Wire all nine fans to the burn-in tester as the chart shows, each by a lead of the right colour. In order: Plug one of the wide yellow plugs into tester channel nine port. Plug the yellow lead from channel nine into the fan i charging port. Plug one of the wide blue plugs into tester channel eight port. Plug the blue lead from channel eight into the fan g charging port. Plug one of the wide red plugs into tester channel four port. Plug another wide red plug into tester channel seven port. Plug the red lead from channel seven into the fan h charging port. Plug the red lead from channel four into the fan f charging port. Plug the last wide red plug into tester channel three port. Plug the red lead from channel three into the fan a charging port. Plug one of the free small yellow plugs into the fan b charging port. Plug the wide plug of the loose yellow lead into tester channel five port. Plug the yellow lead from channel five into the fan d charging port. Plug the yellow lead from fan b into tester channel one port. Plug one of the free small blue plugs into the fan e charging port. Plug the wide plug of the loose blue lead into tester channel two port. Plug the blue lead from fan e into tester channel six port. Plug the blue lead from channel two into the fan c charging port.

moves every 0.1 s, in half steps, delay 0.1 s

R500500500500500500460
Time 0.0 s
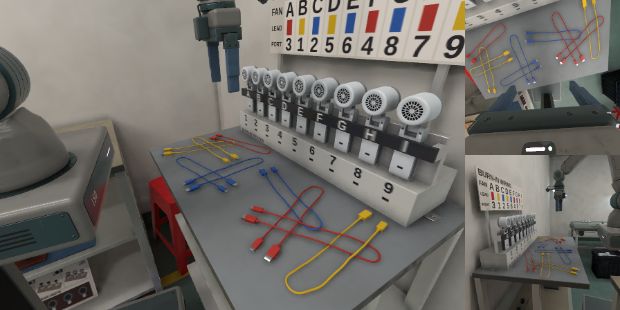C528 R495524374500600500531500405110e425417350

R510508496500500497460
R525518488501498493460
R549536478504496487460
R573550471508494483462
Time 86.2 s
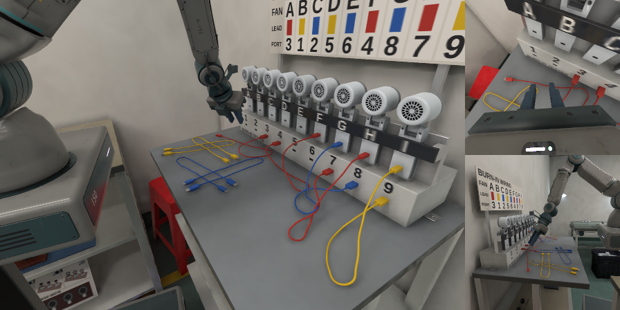C528 R500570447525582552590500457026e471449369

R453512560501416501500
R453510560500416500500
R454514556500418500500
R455518554500420500500e529572534
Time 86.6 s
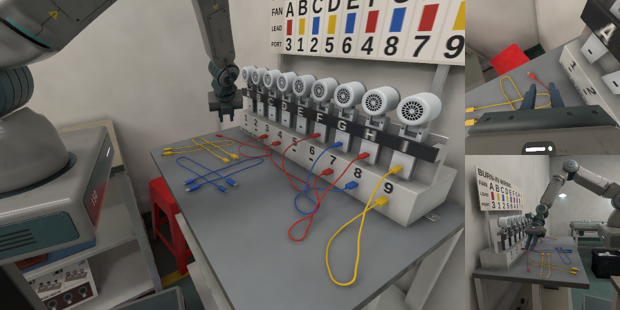C528 R490572459492582557599500514026e480460367

R464528543501434501500e522570541
R474536530501452501500e516564538
R485538516500474500500e513550524
R494528506500490500500e509532511
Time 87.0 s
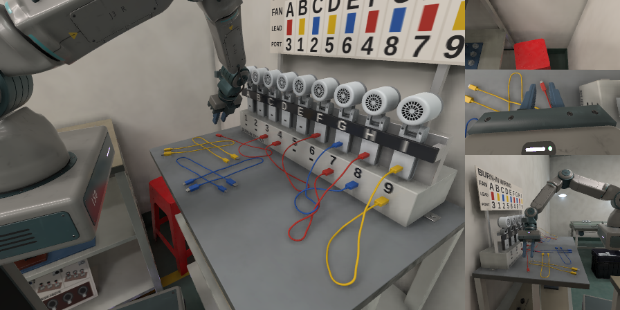C528 R482577468467582547582500557026e485473374

R499516501500498500500
hold
hold
hold
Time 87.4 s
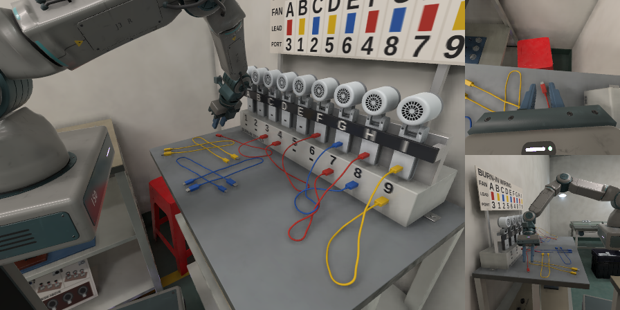C528 R482582469465582545579500561026e486478376

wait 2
R501512499
R501526499500498500500
R501536499
R501538499
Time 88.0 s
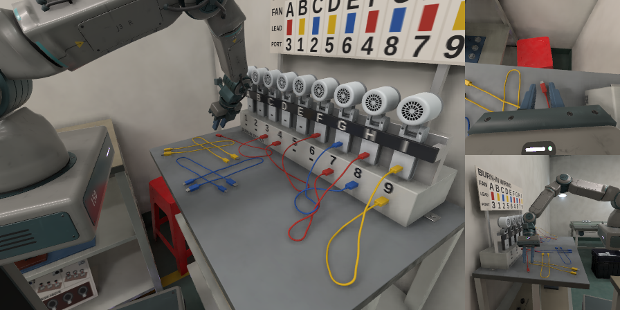C528 R482584469465582545579500561026e487479376

R501530499
R501520499
R500512500
R500510500
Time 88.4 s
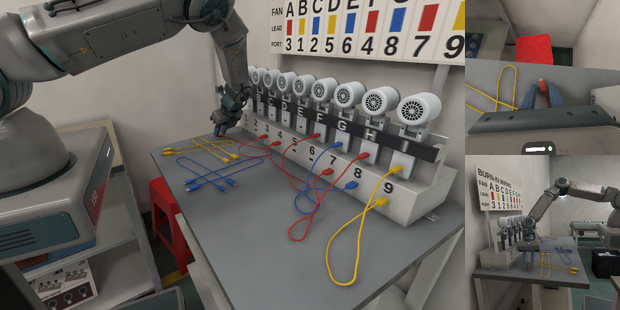C528 R482590469465582545579500562026e488484377

R500508500
hold
R500502500
R500502500500500500474
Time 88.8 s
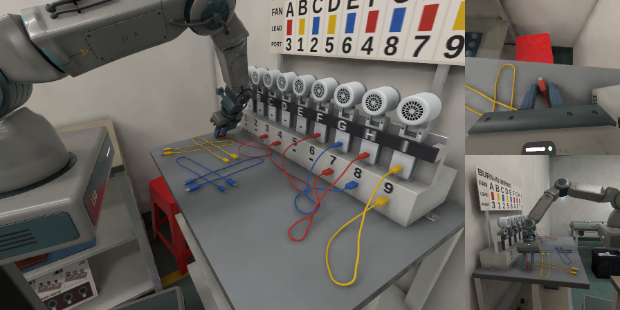C528 R482592469465582545579500562026e488485377

hold
hold
hold
hold
hold
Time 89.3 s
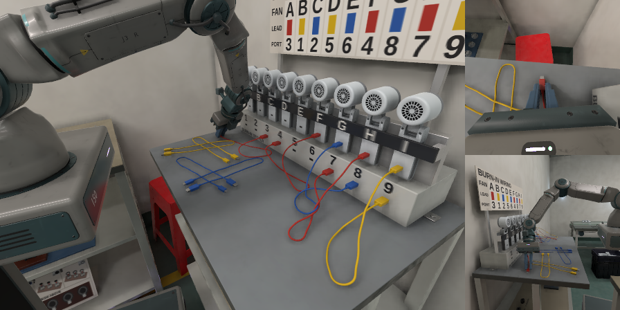C528 R482592469465582545579500562011e488485377

R499482499
R500460500500502500500
R504426501500512500500
R510412501499526499500
R518420501499550499500
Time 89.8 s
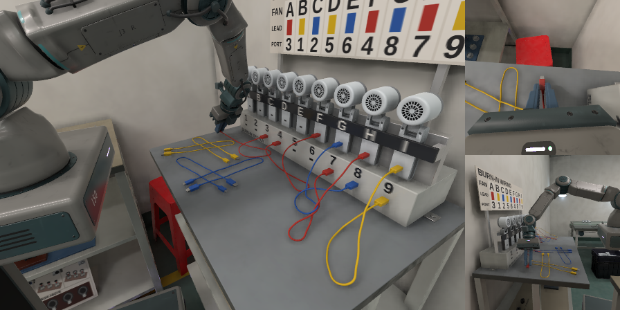C528 R482584469466582546581500559011e487479376

R525444502496568499500
R531464502494580500500
R533470501494584500500
R531474497496584499500
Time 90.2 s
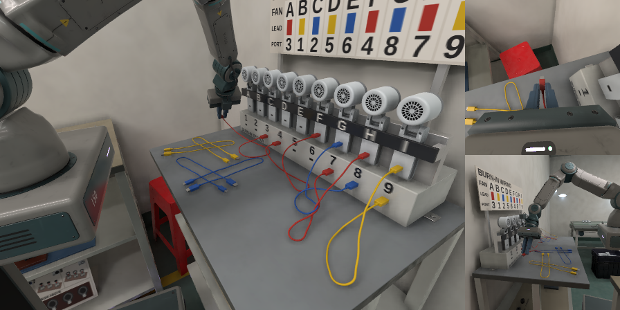C528 R487572469488583554598501520011e478461376

R532476495496584499500
R531478494494580500500
R530478495494576500500
R527478493494572500500
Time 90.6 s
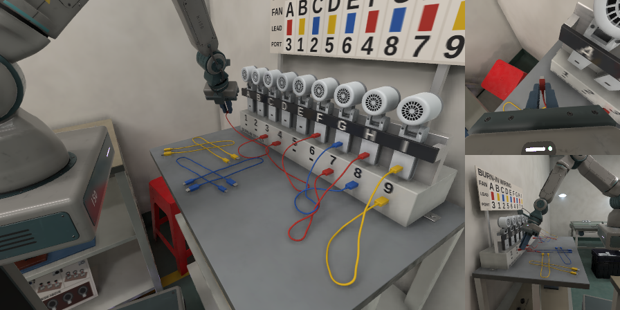C528 R494567468518585549593501464011e458448389

R527478493494574503500
R527480493496570501500e365520592
R527488495496562501500e391538581
R531502500497548500500e430548563
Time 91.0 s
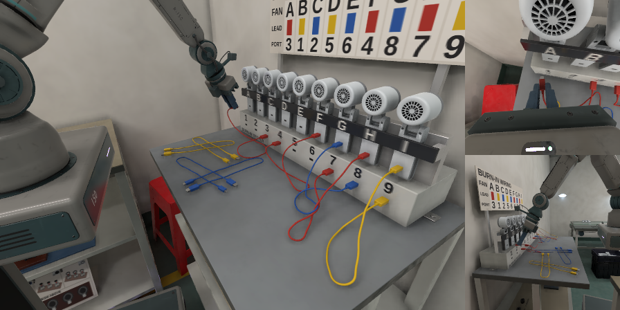C528 R499562467538587533564501423011e432447407

R534516511497526500500e475548546
R533522515
R526516511
R514508505
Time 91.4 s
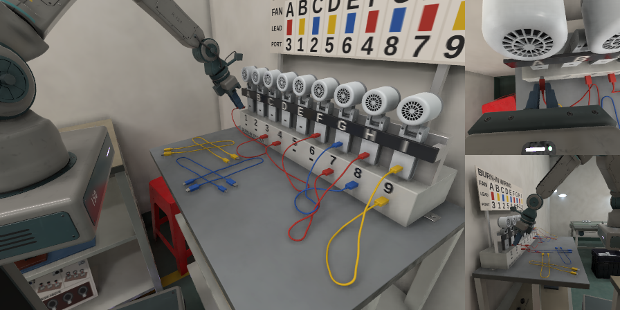C528 R505564469544587523546500411011e424456417

hold
hold
hold
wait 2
R503498503504500493500
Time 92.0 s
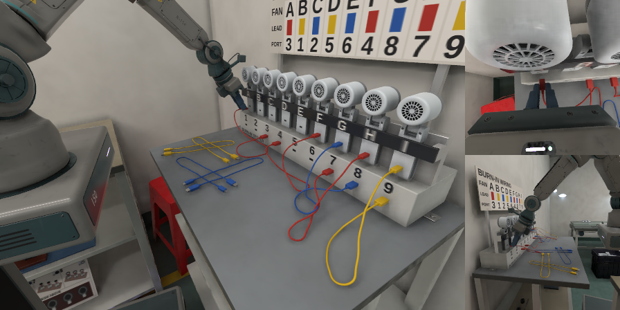C528 R507565470544587523547500412011e426457417

R503496506507500487500
R500496506507500487500
R499496504506500491500
hold
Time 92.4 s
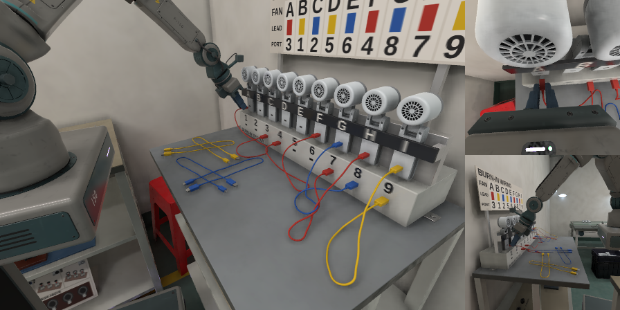C528 R507564470549583526547500412011e424457418

hold
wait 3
R503498500
R504498501
R511502506
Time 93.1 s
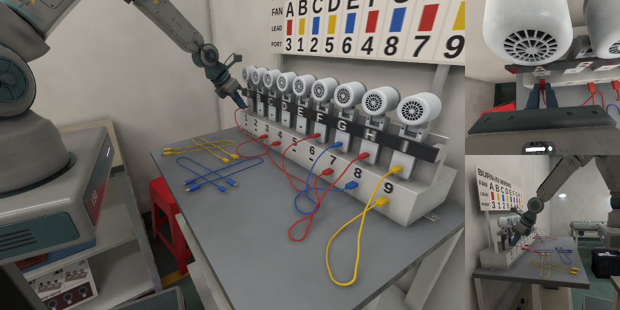C528 R508564471550582527547501412011e424457418

R517506508
R523504511
R524502512
R523502511
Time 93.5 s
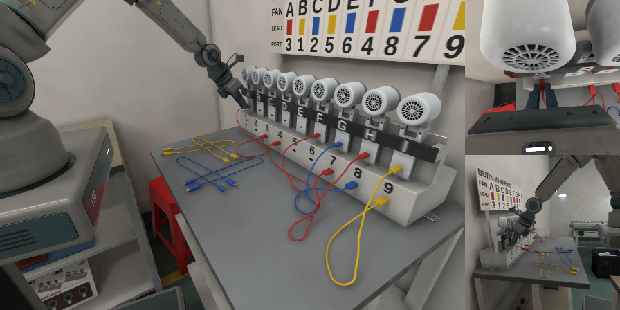C528 R509564472550583527547500412011e425458418

hold
R516500507
R517500505
hold
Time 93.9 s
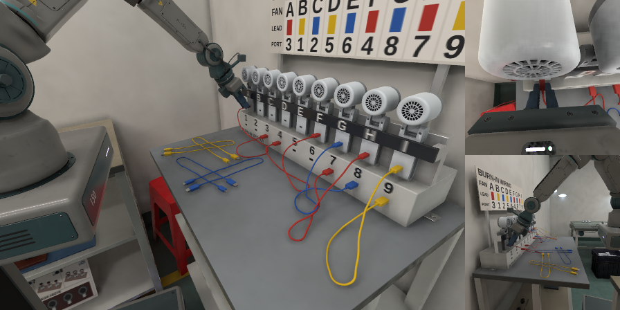C528 R510564472549583526547500412011e426459418

R511500503
R501500499
R497500497
R496500496
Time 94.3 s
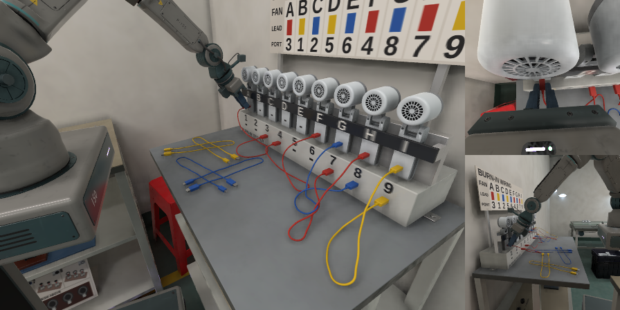C528 R510564472550583527547501412011e426458418

hold
R499500496500500500500
hold
hold
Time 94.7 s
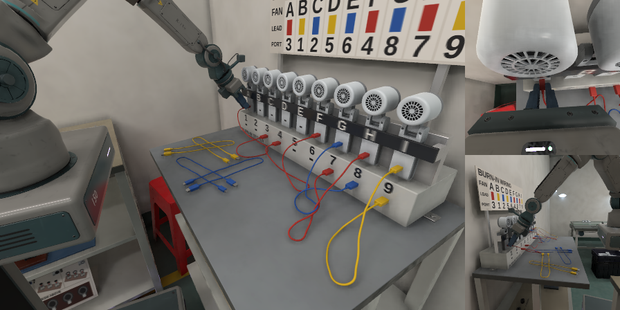C528 R510565472550582528547501412011e426458418

R499500496500502500511
hold
hold
hold
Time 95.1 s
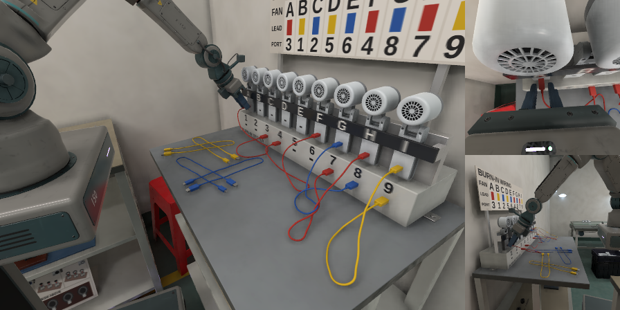C528 R510565472550582528547501412022e426458418

R497498497
R486486492
R469472483500498500500
R440466473500492500500
R420472464500482500500
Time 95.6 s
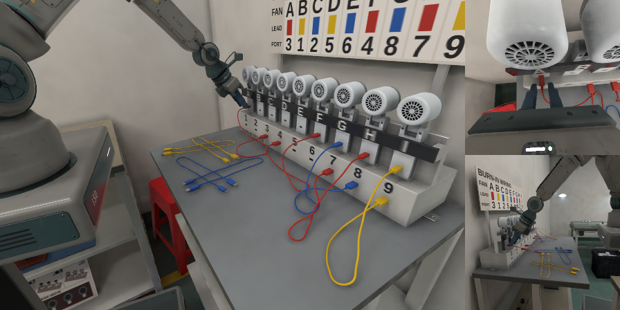C528 R507562470550582528547501412022e424455416

R419490469499462501500
R430504477499442501500
R442510485500432500500
R445508491501430499500
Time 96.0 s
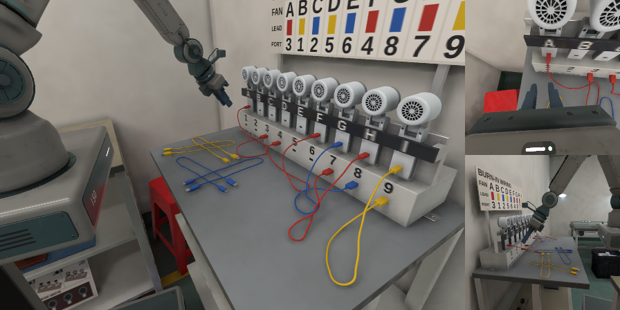C528 R492560464542582538566500425022e429442403

R443510492500428500500
R442514491501424501500
R440516487501420501500
R436516482501416501500
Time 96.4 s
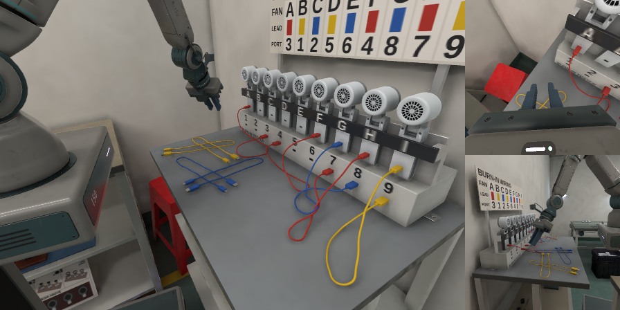C528 R480562462520582553594500465022e452440385

R433516483501414501500
R436516480501412501500
R437516478501412501500
R439516477501412501500
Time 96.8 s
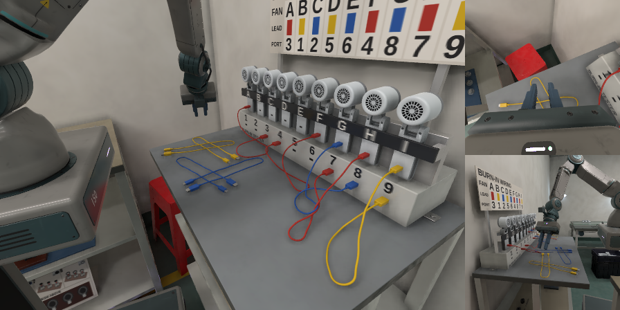C528 R467565458487582555597500523022e475451366

R439516474501414501500
R440516473500414500500
R439518471499414501500
R439518471499414501500
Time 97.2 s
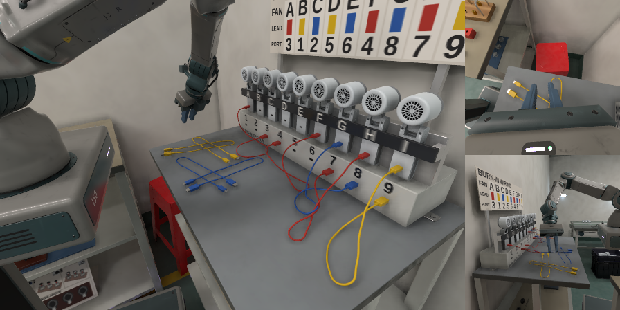C528 R454568453458582538567500574022e490472357

R440520470499416501500e515572539
R443522470500418500500
R449528472500422500500
R463538478500440500500
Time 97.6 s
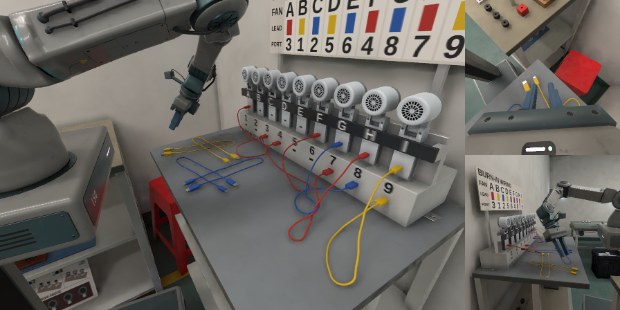C528 R442572447443582508514500599022e493487364

R477542486500462500500
R489536492500482500500
R497524497
hold
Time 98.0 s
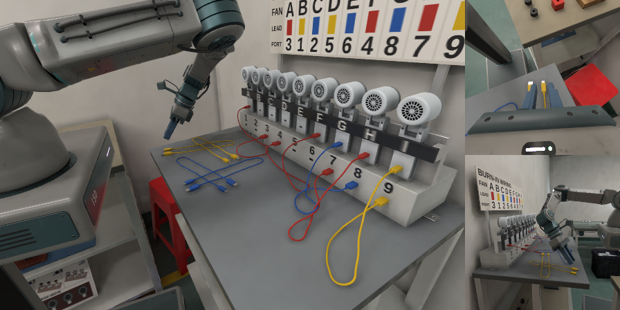C528 R436580443443582491483500599022e492494372

hold
hold
hold
hold
R499512499
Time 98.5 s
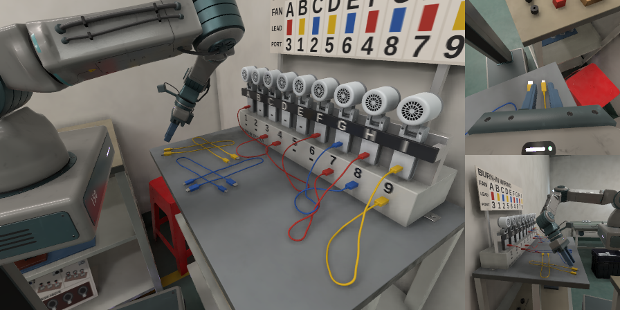C528 R436581443444582491483500599022e492495373

R497526500
R497536500
R499538501500502500500
R500530500
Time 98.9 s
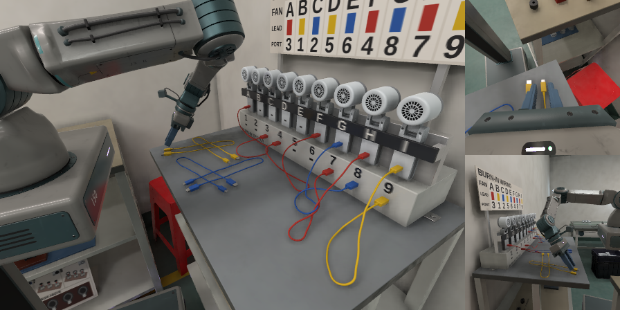C528 R436587443444582490483500599022e492497374

R500520500
R500512500
R500510500
R500506500
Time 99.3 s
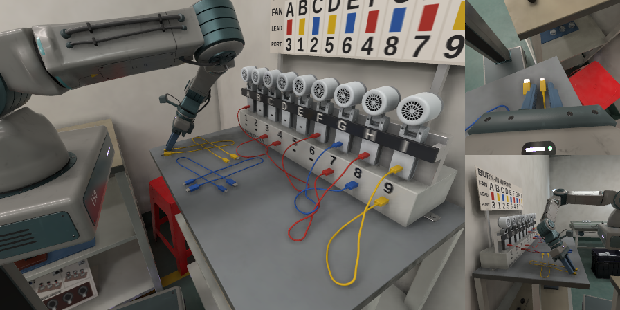C528 R436591443444582491484500599022e492500375

R500504500
hold
R500502500500500500478
hold
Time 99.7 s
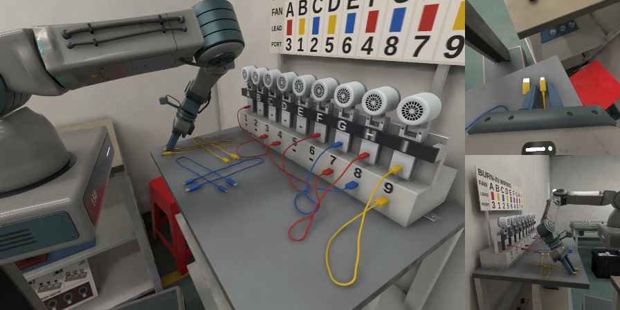C528 R436591443444582491484500599022e492500375

hold
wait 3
R499482499
R500460500500502500500e501480490
R509430503500512500500e504460473
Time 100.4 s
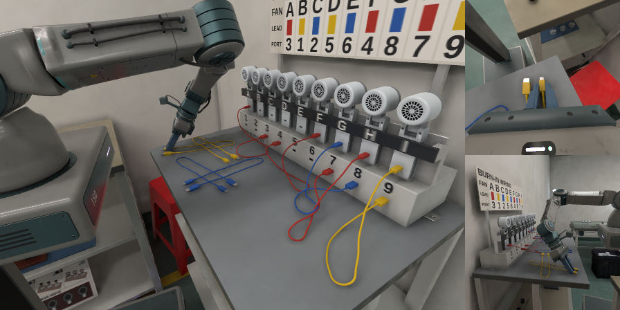C528 R436591443443582491484500599011e492500375

R521418504500524500500e506448456
R538428507500546500500
R552452512499566501500
R561472515499578501500
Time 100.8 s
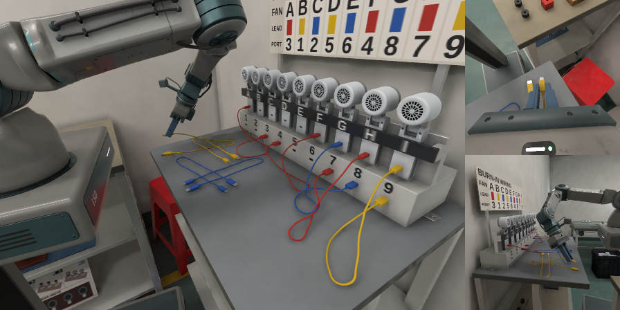C528 R440576445443582501501500600011e493490367

R565480516501580501500
R568482516503580500500
R571482513500580500500
R571482513500580500500
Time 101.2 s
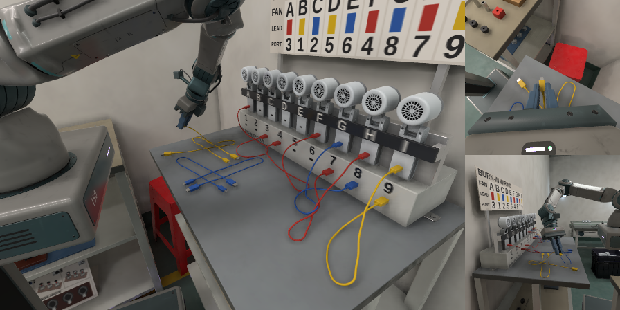C528 R453571448451582530553500585011e493480354

R572484512500580500500
R574484510500580500500
R574484510500580500500
R572484509500582500500
